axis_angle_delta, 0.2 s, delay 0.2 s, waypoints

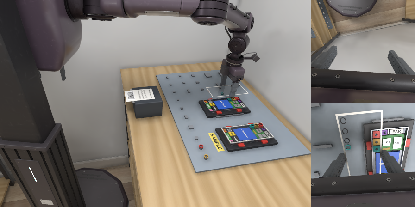R 258 -692 64, 0 -1 -100, -96 -29 0, 78. L 281 122 51, 0 0 -100, 0 100 0, 110. Base. Camera -589 -437 588, 80 6 -60, 9 -100 2

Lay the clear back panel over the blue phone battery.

right position: -6.2 1.5 -0.5; rotation: 0.94 0.11 0.32 0.3; gripper: 7.5
left position: 0.0 0.1 0.0; rotation: -0.74 -0.67 0.04 0.1
base: 0.0 0.0 0.0
